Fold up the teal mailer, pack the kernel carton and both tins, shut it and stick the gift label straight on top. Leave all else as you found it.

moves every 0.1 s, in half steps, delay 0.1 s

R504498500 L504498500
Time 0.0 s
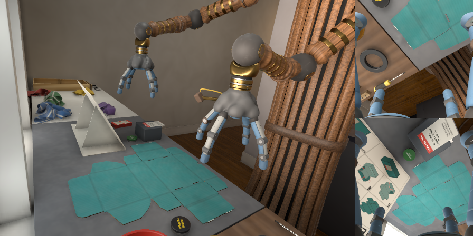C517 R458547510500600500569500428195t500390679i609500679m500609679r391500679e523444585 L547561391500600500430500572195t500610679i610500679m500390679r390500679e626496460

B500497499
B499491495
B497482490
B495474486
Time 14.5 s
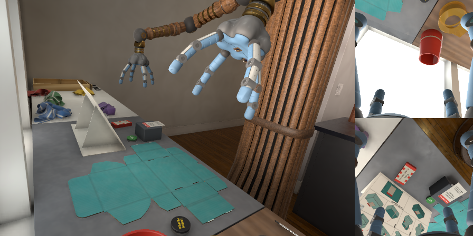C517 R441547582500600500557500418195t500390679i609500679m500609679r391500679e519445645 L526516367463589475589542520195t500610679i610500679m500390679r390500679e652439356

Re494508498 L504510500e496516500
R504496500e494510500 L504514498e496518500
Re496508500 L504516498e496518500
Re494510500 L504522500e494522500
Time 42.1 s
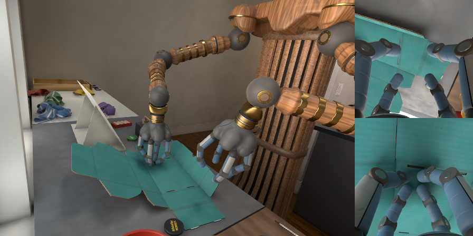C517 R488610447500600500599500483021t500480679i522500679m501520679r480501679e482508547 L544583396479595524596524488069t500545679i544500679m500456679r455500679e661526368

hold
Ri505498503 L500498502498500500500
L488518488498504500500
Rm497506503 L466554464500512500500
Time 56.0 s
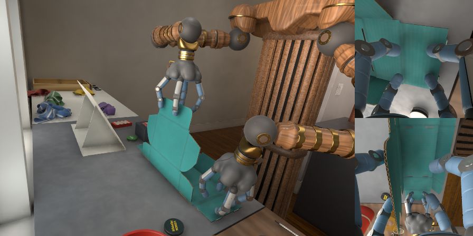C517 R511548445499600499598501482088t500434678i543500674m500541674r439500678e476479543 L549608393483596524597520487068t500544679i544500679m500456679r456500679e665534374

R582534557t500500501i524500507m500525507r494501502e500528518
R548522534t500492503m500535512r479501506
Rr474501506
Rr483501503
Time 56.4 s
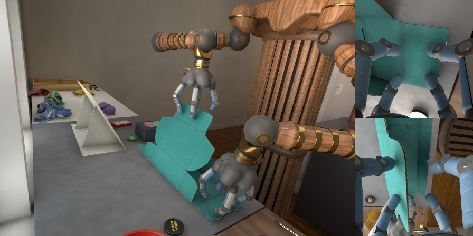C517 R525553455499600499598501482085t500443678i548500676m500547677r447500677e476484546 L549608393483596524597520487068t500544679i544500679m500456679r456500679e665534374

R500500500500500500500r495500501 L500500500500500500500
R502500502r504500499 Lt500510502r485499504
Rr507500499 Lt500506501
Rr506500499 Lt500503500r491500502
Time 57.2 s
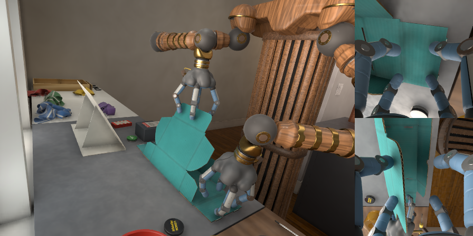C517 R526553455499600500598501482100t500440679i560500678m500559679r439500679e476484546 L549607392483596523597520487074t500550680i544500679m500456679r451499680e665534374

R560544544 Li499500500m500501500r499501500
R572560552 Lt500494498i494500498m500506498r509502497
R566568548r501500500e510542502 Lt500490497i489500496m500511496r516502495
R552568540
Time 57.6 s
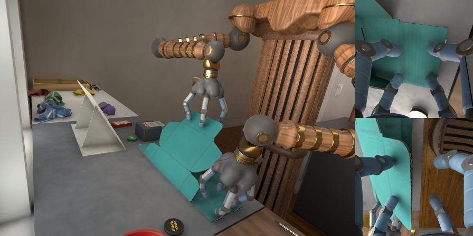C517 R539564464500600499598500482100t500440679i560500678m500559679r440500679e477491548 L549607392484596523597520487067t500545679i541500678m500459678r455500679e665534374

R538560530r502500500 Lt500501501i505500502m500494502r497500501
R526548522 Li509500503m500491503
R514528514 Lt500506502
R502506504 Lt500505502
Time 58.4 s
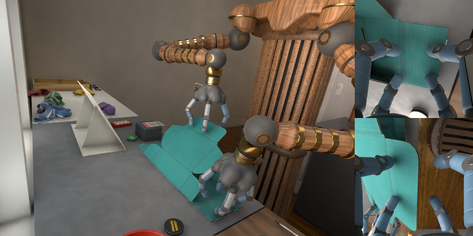C517 R539566464500600499598500482100t500440679i560500678m500560679r442500678e478495548 L549607393483596524597520487068t500544679i544500679m500456679r455500679e665534374

R402410433r499500500e490436484
R369416411e494434472
R375442415r499500501e500454466
R400474431e504478466
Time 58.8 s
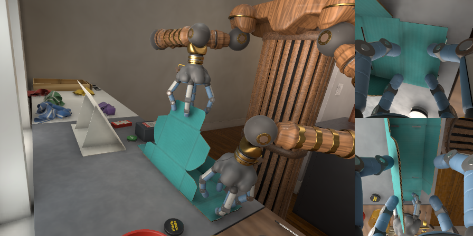C517 R515548448500600500598500482100t500440679i560500678m500560679r441500678e476482545 L549607392483596524597520487070t500545679i544500679m500456679r455500679e665534374

R412490443e506490466 Lt500502501
R414492443e508494462
R398504433e512496448
R388516425e516498440
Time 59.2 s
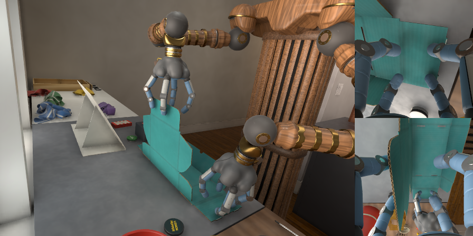C517 R495546434501600501598499482100t500440679i560500678m500560679r441500679e477478538 L549607392484596524597520487070t500545679i544500679m500456679r455500679e665534374

R422486448e512486452 Lt500502501
R470442482e504470478
R498426502e500464492
R508436510498502502500e498468498
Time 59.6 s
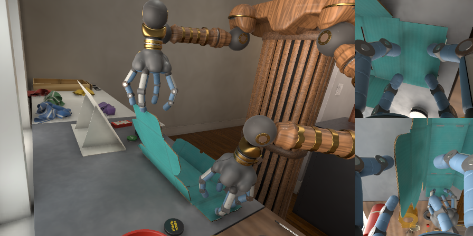C517 R482539424501600500598499482100t500440679i560500678m500560679r441500679e479474529 L549607392484596524597520487070t500545679i544500679m500456679r455500679e665534374

R536464530500518502500e494484518
R568486552500536500500e490504534 Lt500501501
R584492563500544500500e488506544
R584498565500544498500e492510536 Le496502500
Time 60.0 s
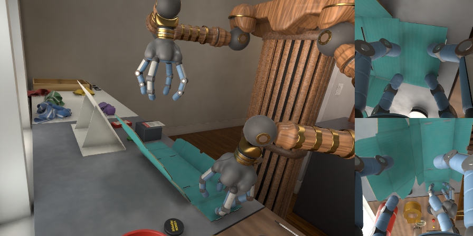C517 R492532432500600499594500465100t500440679i560500678m500560679r441500679e477470534 L549607392484596524597520487070t500545679i544500679m500456679r455500679e665534374

R556500544502528498500
R522498518
Lt500501500
Lt500501500
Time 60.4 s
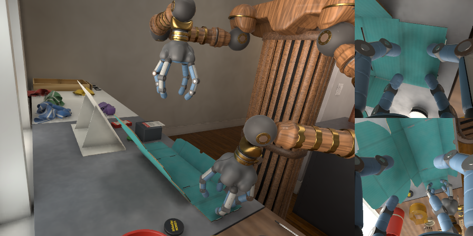C517 R501532439499600500586501449100t500440679i560500678m500560679r441500679e476470540 L549607392484596524597520487069t500545679i544500679m500456679r455500679e665534374

hold
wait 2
R502500502
hold
hold
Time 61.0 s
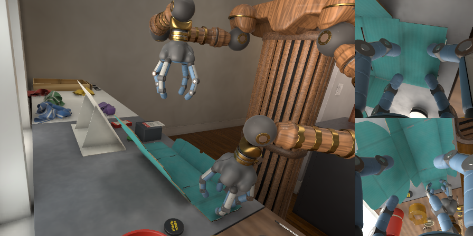C517 R501532439500600500586500450100t500440679i560500678m500560679r441500679e476471539 L549607392484596524597519487069t500545679i544500679m500456679r455500679e665534374

hold
R514532514500528500500t500495500i505500500m500505500r495500500 Lt500506500i506500500m500495500r495500500
R528568526500554500500t500490500i510500500m500510500r490500500 Lt500507500
R532584532498564500500e500554522 Lt500508500m500495500
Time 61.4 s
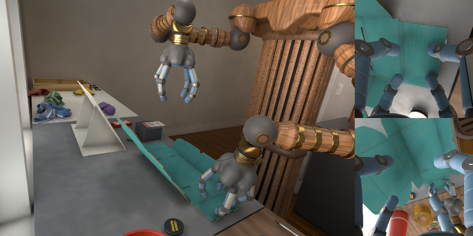C517 R504537440500600501578500438104t500438679i562500678m500562679r439500679e476472540 L549608393484596524597520487072t500546678i547500679m500454679r454500678e665534374

R530584532498564500500e502552520 Lt500507501r496500501
R530586528500564500500 Lt500506501r496500501
R524592524500564500500 L502492502
R516604520500564500500 L500446502t500505501
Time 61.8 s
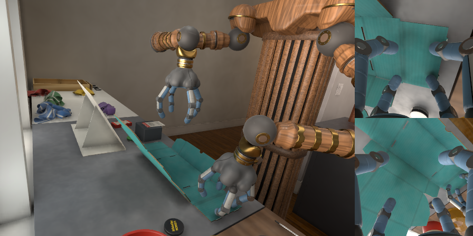C517 R510556446500600500540500408119t500431679i569500678m500569679r431500679e476484544 L549607393484596524597520487080t500550678i550500679m500450679r451500678e665534374

R510614518500562500500e516578516 L502396506500502500500t500501501
R506622516498560500500e520576514 L510380522492512496500t500497500r501500500
R502628512498554500500 L522392542484524492500t500496500
R500632510498536500500 L534424564478536488500
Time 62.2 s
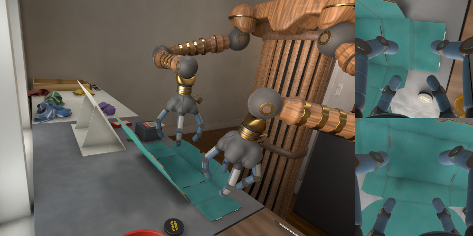C517 R512582449500600500494500400119t500431679i569500678m500569679r431500679e480501548 L551587395486597520596518481082t500552679i550500679m500450679r449500679e665527369

R500628506500518500500e530570502 L544458576472544486500e448444466
R502600504e522546496 L544496574472544486500e444456476
R502568502498500502500e516530496 L538520562476538486500
R500542502e510520500 L524518538486522490500
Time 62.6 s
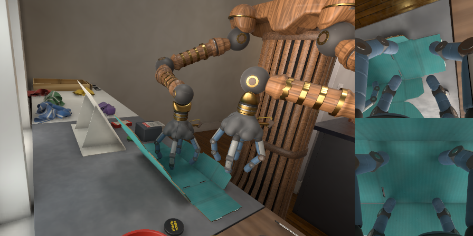C517 R512607450501600501481501402119t500431679i569500678m500569679r431500679e486516548 L560582409499600503587503450080t500550679i550500679m500450679r450500679e656516363

R500528502e508514498 L510504516496508496500
R502518504
Rr499501500
R500518502i501500501m500501500
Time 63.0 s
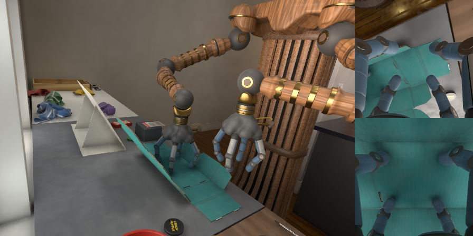C517 R512610450500600499481499402119t500431679i569500678m500569679r431500678e487518549 L562583412501600499583498445080t500550679i550500679m500450679r450500679e652515362

Ri501500502r499501501
Rm500502501
Ri501501502
Rm499503501r498502502 Lt500491503i516500502m500507501r484500502
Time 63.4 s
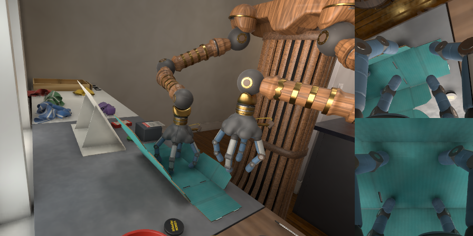C517 R512610449500600499481500402119t500430679i569499678m500568678r431499678e487518549 L562583412502600499583498445080t500550679i550500679m500450679r450500679e652515362

hold
Lt500491503i516500502m500507502r484500502
Lt500491503i513500500m500507502r487500500
Ri502501502 Lt500490502i512500499m500507501r488500499
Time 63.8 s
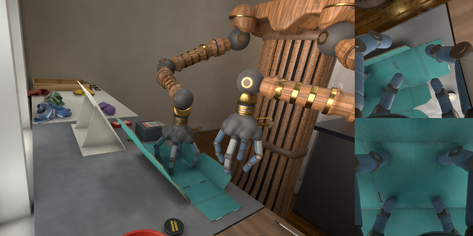C517 R512610449500600499481499402119t500430679i569499678m500569679r431499678e487518549 L562583412502600499583498445064t500541682i566500681m500457681r434500681e652515362

Rm500504500 Lt500487499i511500498m500507501r489500498
Ri502502502 Lt500482496i510500498m500507501r489500498
Rr497503501 Lt500483495m500507501
Lm500507500r496500499
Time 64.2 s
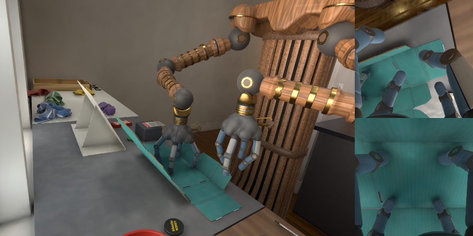C517 R512610449500600499481499402122t500430679i569500679m500572679r431499679e487518549 L562583412502600499583498445038t500523681i579500679m500464682r420500679e652515362

Ri503502502m500500501 Li502500500m500507500
Rr497503502 Lm500508499
Lm500509499
Rm500499500 Lm500510498
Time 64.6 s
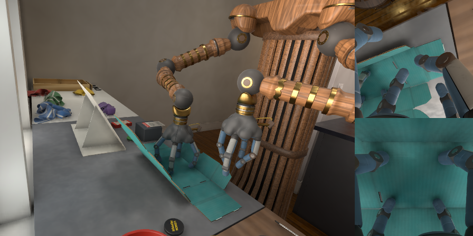C517 R512610449500600499481499402122t500430679i569500679m500572679r431499678e487519549 L562583412502600499583498445023t500515679i582500679m500472682r418500679e652515362

Rr496503501 Lm500511497
Rr496503501
Ri504502501m500498500 L498500500
Rr495504501
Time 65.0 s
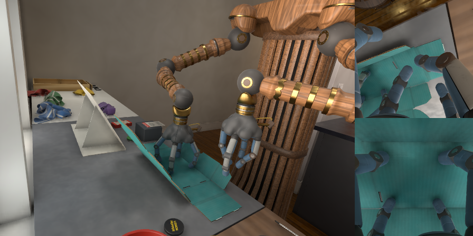C517 R512610449500600499481500402122t500430679i569500679m500572679r431499679e487518549 L562583412502600499583498445011t500515679i582500679m500484679r418500679e652515362

hold
Ri504503501m500497500 L500500502
hold
L500508502
Rm500496499 L502546500500500502500
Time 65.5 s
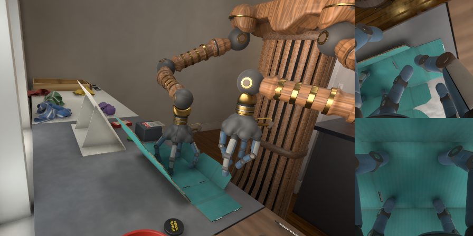C517 R512610449500600499481499402122t500430679i569500679m500571679r431499679e487519549 L562583412502600499583498445010t500515679i582500679m500485679r418500679e652515362

Rr494504501 L504584500502502504500
Ri505503501 L504590502
Rm500501500r494504502 L494572496500498502500
R500518502 L460540470500492500500
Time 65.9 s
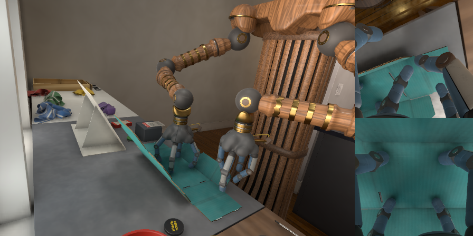C517 R512610450500600500481500402118t500430679i569500679m500568678r431500678e487518549 L563598412500600500583500444010t500515679i582500679m500485679r418500679e655521365

Rr494504502 L428510440500484500500
L420498432500474502500e448498500
L430498440498466502500
Ri505502502r493503501 L448498462498458502500i499499500
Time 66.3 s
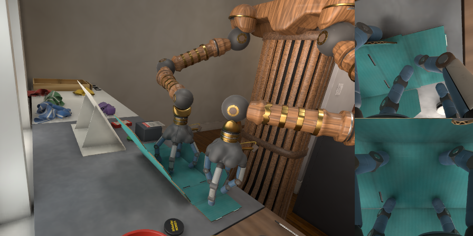C517 R512610450500600500481500402119t500430679i570500678m500569678r431500679e487518548 L548603400500600500590500457010t500515679i583501679m500485679r418500679e647523366

L464500486498452502500i497498500
Rr492503501 L478500510498452502500i496497500
L488500532498458500500i495496500
Ri506502502 L494498550498470500500i497495500e482522518
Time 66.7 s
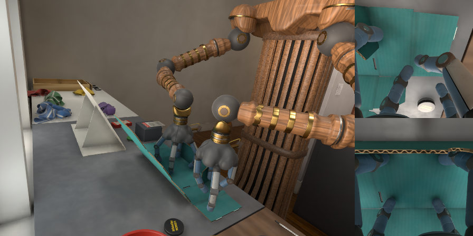C517 R512610450500600500481500402119t500430679i569500679m500569678r431500679e487518549 L541603398500600500600500490010t500515679i581500679m500485679r418500679e642528370

L496500558500482500500i500496500e482518514
L492500548500496500500i505498500
L488500538500504500500i509502500
L490498530498506500500i512505499
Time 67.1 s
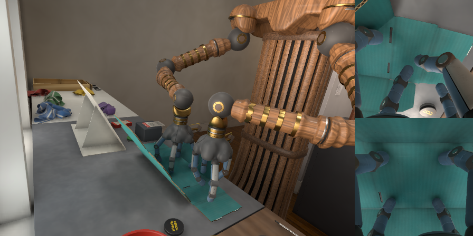C517 R512610450500600500481500402119t500430679i569500679m500569678r431500679e487519549 L540603408500600500600500500010t500515679i580497679m500485679r418500679e638532373

Ri507502501r492504501 L494500524500506500500i511507498
L498500514i508507498
Li502505499
Rr491503502 L506500482500498500500i494501500
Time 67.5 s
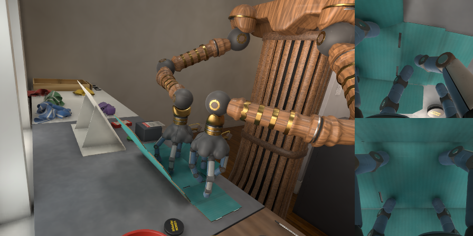C517 R512610450500600500481500402119t500430679i569500679m500569678r431500678e487519549 L539603412500600500600500497010t500515679i590504678m500485679r418500679e635532374

L512500460i487496501
Ri507501502 L516500434500512500500i485491501
Rr490503502 L518498422500528502500i487489501e532462472
L516494440502550506500i499497501
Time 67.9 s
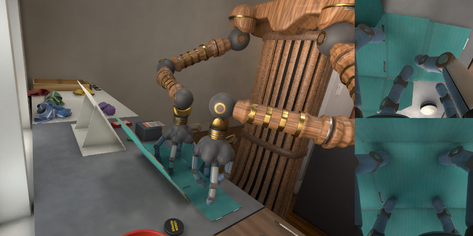C517 R512610450500600500481500402119t500430679i569500679m500569678r431500679e487519549 L541603402500600500600500491010t500515679i577499679m500485679r418500679e640530372

L514490466506566510500i506503500
Ri508502501 L512490480508574512500i508505500
Rr490504501 L506492478508574512500
L490498470508574514500i503501500
